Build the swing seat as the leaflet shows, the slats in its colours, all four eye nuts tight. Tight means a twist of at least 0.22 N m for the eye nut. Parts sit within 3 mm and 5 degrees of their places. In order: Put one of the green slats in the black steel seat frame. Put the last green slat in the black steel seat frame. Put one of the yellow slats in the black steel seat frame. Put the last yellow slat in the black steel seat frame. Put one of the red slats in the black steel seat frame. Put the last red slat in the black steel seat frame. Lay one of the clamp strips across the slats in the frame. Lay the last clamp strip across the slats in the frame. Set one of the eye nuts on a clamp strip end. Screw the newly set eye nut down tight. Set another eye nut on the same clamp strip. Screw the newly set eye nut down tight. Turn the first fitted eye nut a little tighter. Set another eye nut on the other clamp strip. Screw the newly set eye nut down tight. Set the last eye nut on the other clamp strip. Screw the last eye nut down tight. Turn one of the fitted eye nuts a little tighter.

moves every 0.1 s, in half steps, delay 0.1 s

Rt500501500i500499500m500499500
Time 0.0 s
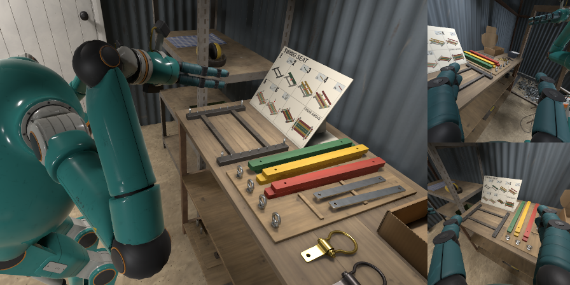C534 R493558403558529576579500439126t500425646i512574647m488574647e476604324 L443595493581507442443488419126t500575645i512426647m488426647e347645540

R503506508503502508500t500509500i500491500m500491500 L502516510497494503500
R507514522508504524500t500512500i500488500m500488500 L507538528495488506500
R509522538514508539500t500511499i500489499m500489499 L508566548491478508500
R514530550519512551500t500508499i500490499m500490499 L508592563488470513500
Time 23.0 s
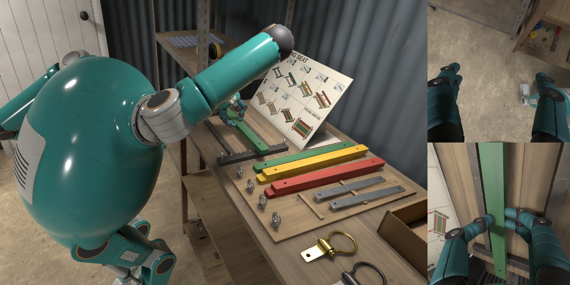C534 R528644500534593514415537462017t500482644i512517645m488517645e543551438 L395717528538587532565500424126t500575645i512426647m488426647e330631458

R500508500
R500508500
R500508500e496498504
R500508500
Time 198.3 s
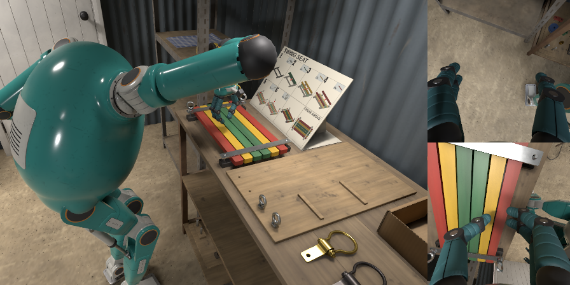C534 R517626475501600499422500437026t500478646i512521647m488521647e527550403 L377717559539587531563500423126t500575645i512426647m488426647e312630491

B498474480
B498471477
B497468475
B497466473
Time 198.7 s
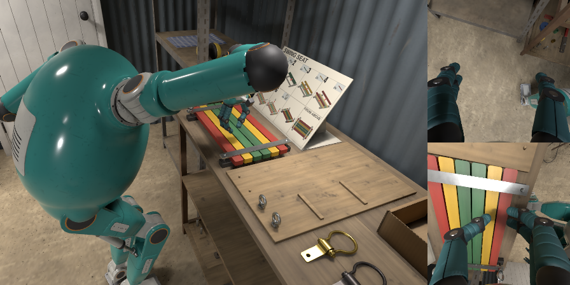C534 R524626457501600499418500443026t500478646i512521647m488521647e530550385 L391717550541587529558500419126t500575645i512426647m488426647e321630487

B497465472
B497463471
B497463471
B497464472
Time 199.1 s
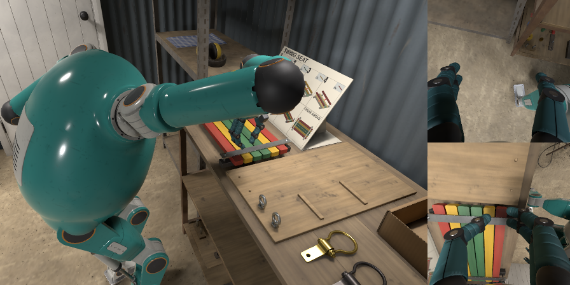C534 R532626433500600499413500450026t500478646i512521647m488521647e532550361 L408717538543587525551500414126t500575645i512426647m488426647e332630481

B497465473
B497467473
B497469475
B497472478
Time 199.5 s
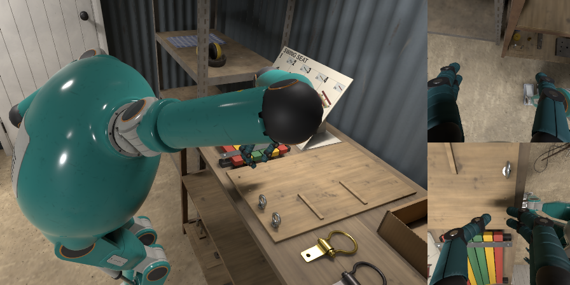C534 R538626411500600499409500458026t500478646i512521647m488521647e531550339 L422717525545587522543500410126t500575645i512426647m488426647e342630475

B498476481
B499479484
B499483487
B499488490
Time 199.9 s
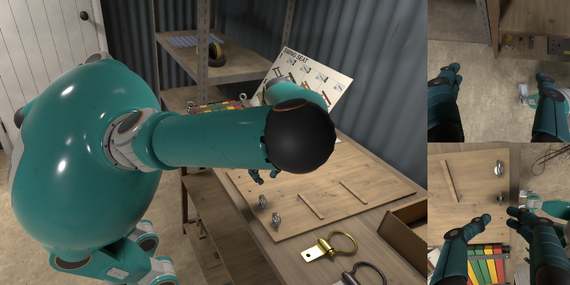C534 R540626396500600499407500462026t500478646i512521647m488521647e530550325 L430717516546587519539500408126t500575645i512426647m488426647e348630470

B499493494
hold
hold
hold
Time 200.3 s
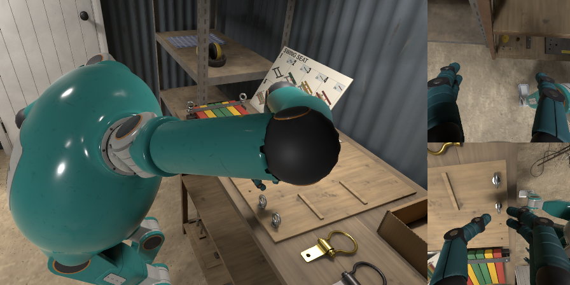C534 R541626394500600499407500463026t500478646i512521647m488521647e530550322 L432717515546587519538500407126t500575645i512426647m488426647e349630469

hold
hold
hold
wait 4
R499526504500496500500
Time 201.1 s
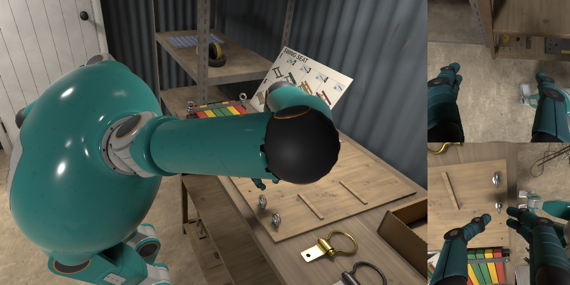C534 R541626394500600499407500463026t500478646i512521647m488521647e530550322 L432717515546587519538500407126t500575645i512426647m488426647e349630469

R496550510501490501500
R496556510501490501500
R496548507501492499500
R496530504501494499500
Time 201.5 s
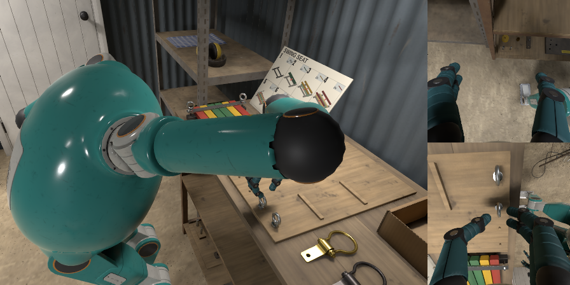C534 R540637396500600499410500457026t500478646i512521647m488521647e534553325 L432717515546587519538500407126t500575645i512426647m488426647e349630469

hold
hold
hold
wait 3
R501514501500502500500
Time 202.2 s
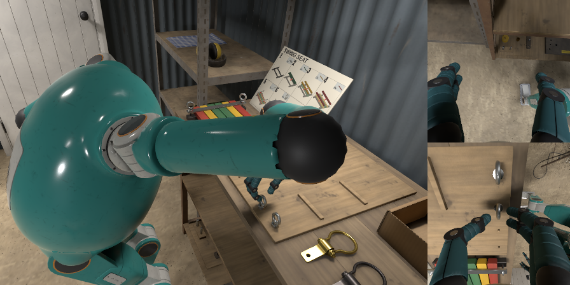C534 R540638396500600500410500456026t500478646i512521647m488521647e534553326 L432717515546587519538500407126t500575645i512426647m488426647e349630469

R501530501500502503500
R501534501500502503500
R500530500e508500512
R499528499e508502509
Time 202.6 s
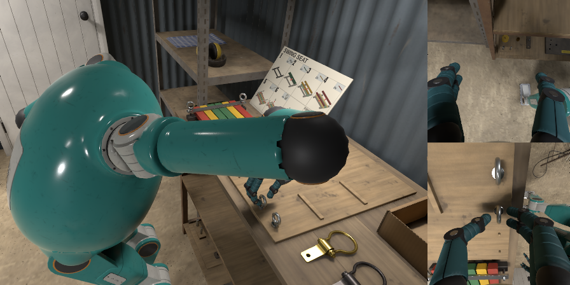C534 R540644396499600500409499458026t500478646i512521647m488521647e536555328 L432717515546587519538500407126t500575645i512426647m488426647e349630469

R500524500
R500516500
hold
hold
